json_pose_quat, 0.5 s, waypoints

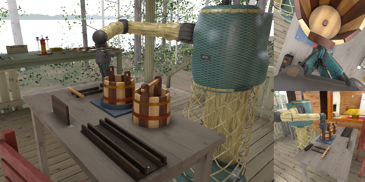R 624 -396 930, -2 16 -99, 100 10 0, 0. Base. Camera 1326 687 1271, -63 -71 -32, -75 66 1
{"arm": {"position": [0.624, -0.396, 0.930], "rotation": [0.062, -0.669, -0.739, -0.054], "gripper": 0.000}, "base": [0.000, 0.000, 0.000]}

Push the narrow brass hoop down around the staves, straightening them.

{"arm": {"position": [0.625, -0.405, 0.944], "rotation": [0.060, -0.669, -0.739, -0.052]}, "base": [0.000, 0.000, -0.001]}
